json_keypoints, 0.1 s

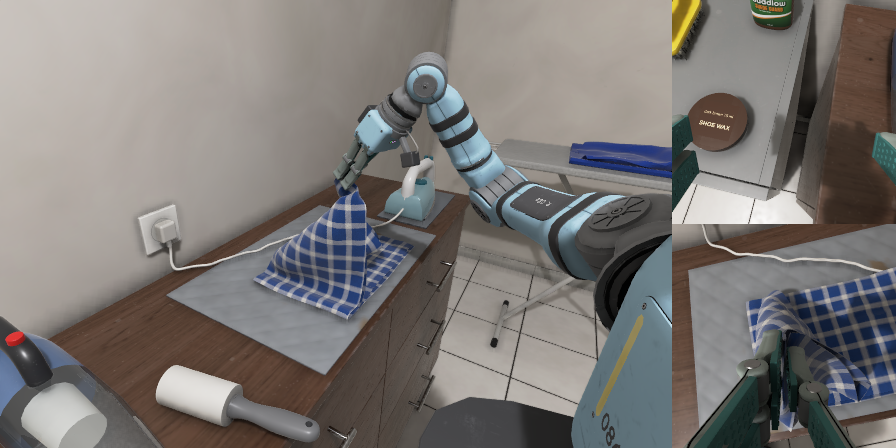R 420 -484 284, 57 -18 -80, -41 -91 -9, 3. L 556 210 209, 69 0 -73, 0 -100 0, 120. Camera 229 183 512, 27 -86 -43, -95 -31 2
{"right": {"points": [351.5, -462.3, 380.2, 424.6, -473.2, 285.0, 415.3, -494.0, 282.9]}, "left": {"points": [473.7, 210.0, 296.6, 556.2, 140.4, 209.2, 556.1, 280.3, 209.6]}}

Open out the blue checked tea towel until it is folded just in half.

{"right": {"points": [362.1, -440.8, 386.4, 440.7, -445.0, 295.3, 435.6, -464.3, 294.0]}, "left": {"points": [474.7, 210.8, 296.9, 556.7, 141.2, 209.1, 556.5, 281.2, 209.4]}}
